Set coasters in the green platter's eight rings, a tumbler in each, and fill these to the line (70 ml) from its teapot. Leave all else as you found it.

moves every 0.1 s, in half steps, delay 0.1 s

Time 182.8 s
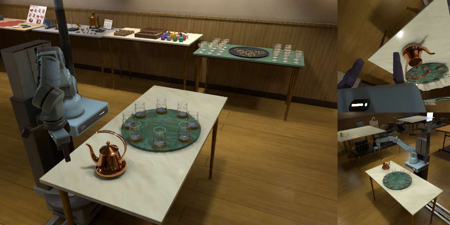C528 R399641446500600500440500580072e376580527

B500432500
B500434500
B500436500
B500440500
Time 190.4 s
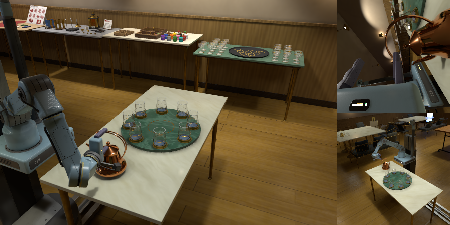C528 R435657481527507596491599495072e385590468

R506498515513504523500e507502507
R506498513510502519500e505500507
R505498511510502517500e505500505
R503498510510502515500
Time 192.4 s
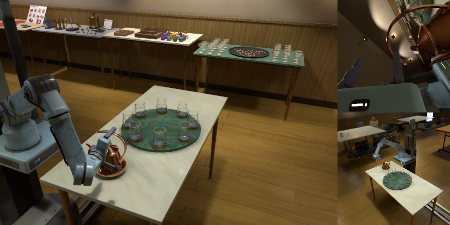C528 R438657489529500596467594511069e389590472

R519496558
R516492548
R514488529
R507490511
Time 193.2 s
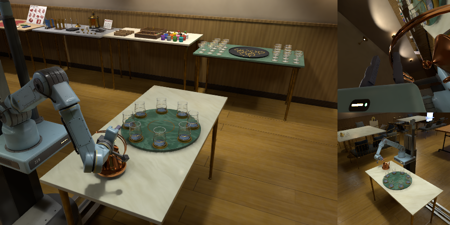C528 R442655500529500596467594511032e392587480

hold
hold
hold
hold
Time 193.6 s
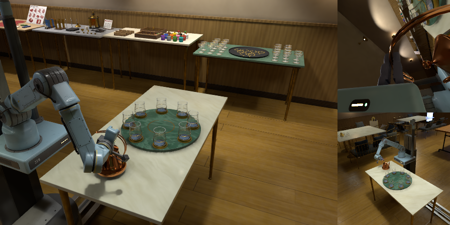C528 R442655500530499596467594511006e392587480

hold
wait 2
R494498503499500504500
R488494503
R481490506498500496500
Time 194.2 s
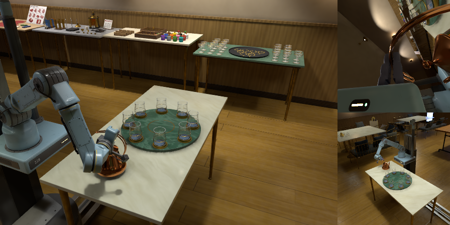C528 R442654500530500595466594510006e392587480

R477484507499500488500
R475482507496498484500
R475478507496500484500
R484470504499500492500
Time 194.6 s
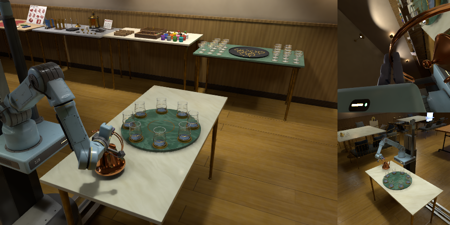C528 R437652502529500596476597507006e389583480

R494452501
R500436500
R500424500
R498414500
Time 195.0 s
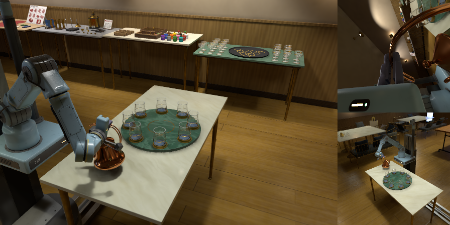C528 R436642502529500596478597507006e384577482

R500410500
R500416502
R500430502
R498448500
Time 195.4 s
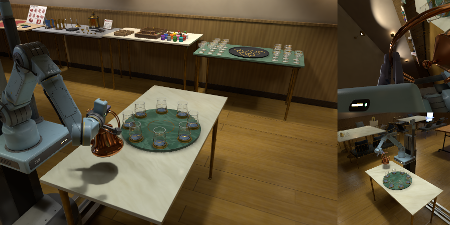C528 R436624502529500596478597507006e376567488

R498464498
R500480498
hold
hold
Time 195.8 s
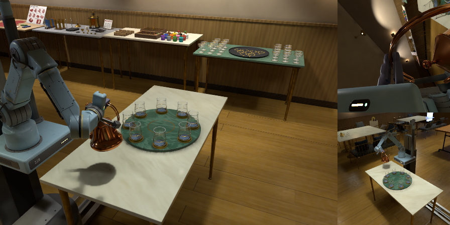C528 R435618502529500596478597507006e373563490

hold
B500502500
B500508500
B500517500
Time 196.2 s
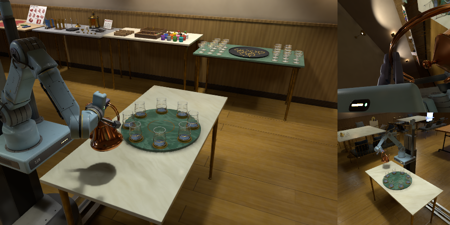C528 R436618502529500596478597507006e373563490

R500496504502500504500 B500526500
B500534500
B500542500
B500549500
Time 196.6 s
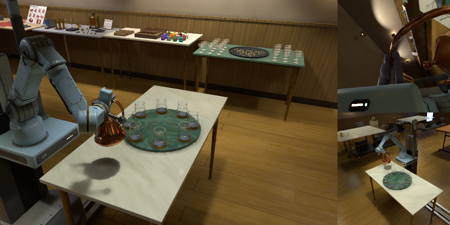C528 R441618514529499596477597508006e377563500

B500554500
B500559499
B500563499
B500566500
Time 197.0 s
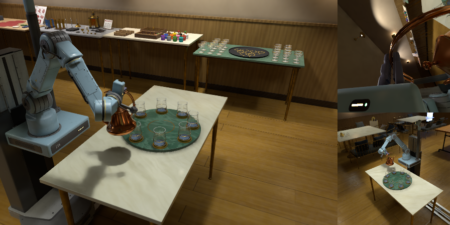C528 R450618536530499596477597508006e386563521

B500567500
R498496500500500502500 B500568500
B500566500
B500564500
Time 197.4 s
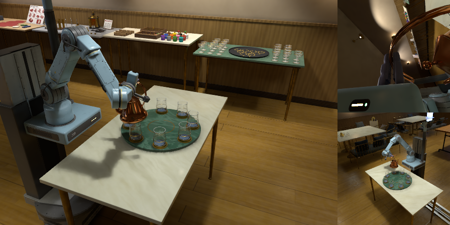C528 R462618563529500596477597508006e398563548

B500563499
B500558499
B499552500
B499546500
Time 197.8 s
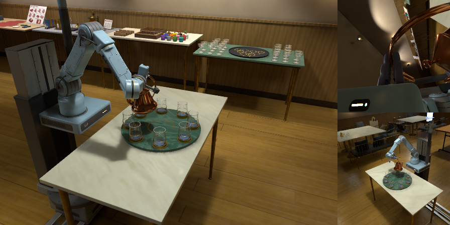C528 R472618587530499595477597508006e409563573

B500539500
B500531500
B500523500
B500514500
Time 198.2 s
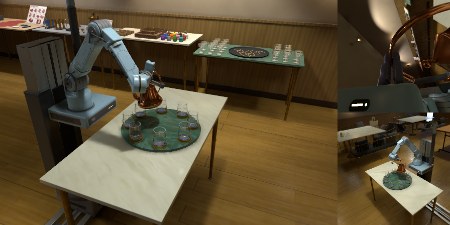C528 R478618602530500595477597507006e415563589

hold
hold
hold
hold
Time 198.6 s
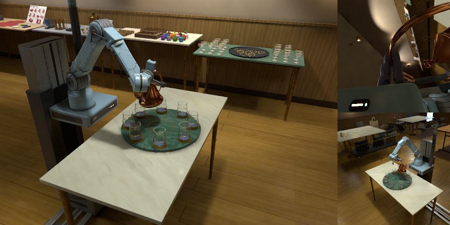C528 R479618603530500595477597508006e417563592

hold
hold
R504500498500504500500
R511506493500508498500
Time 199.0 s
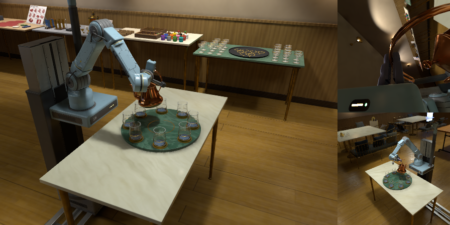C528 R479618603530500595477597507006e417563592

R517520490500512496500
R521534487500514496500
R519532488500512496500
R515526492500512496500
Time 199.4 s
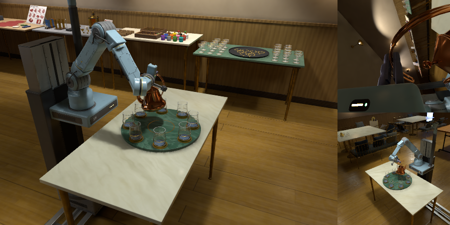C528 R483625601538500592482598508006e420565591

R514524500498512496500
R517530508498514496500
R520536514499516494500
R520540514499516494500
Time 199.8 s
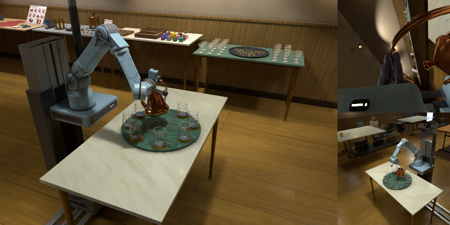C528 R487631601547500588488599507006e423568591

R518534512500512496500
R511522509500508496500
R505508505500504498500
hold
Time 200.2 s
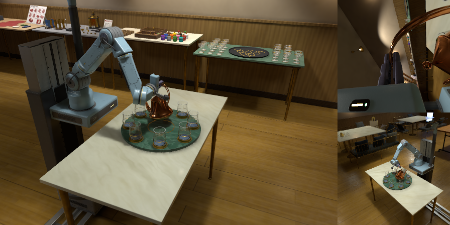C528 R490639604554498584492599507006e428572592

hold
hold
hold
hold
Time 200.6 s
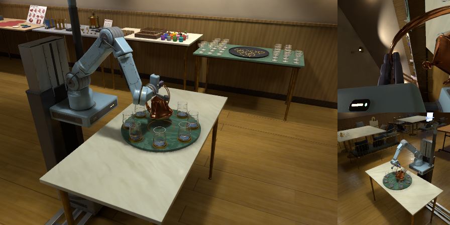C528 R490639604555499584492599507006e428572592

R498494500
hold
hold
hold
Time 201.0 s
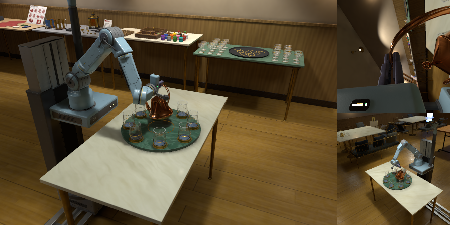C528 R490639604554499584492599507006e428572592

R496496500497502494500
R490498503497502490500
R487498506494502487500
R487500508494500487500
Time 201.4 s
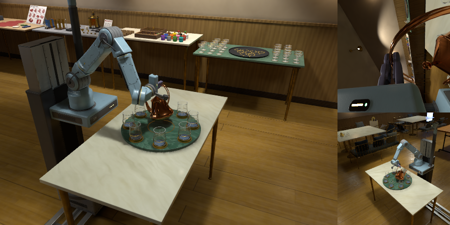C528 R489639604555497583497600505006e427572591

R489498507495500489500
R489498507497500490500
R481490510492500485500
R474484515485500478500
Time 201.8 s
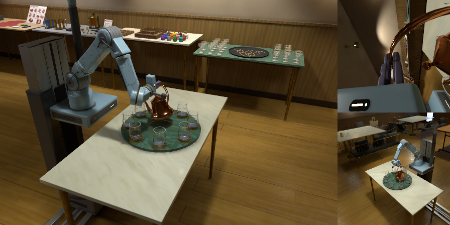C528 R487639606555496583506600501006e426571590

R470478520483500474500
R472478520482498472500
R479484513487498477500
R489490505490500483500
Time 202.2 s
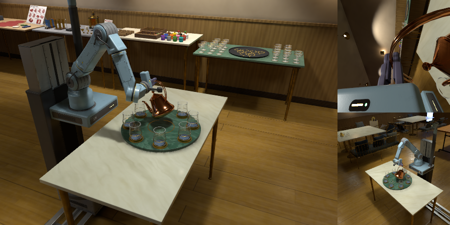C528 R480636610554496584525596488006e421566591

R494494503492500487500
R496494502493500489500
hold
R500496500497500494500
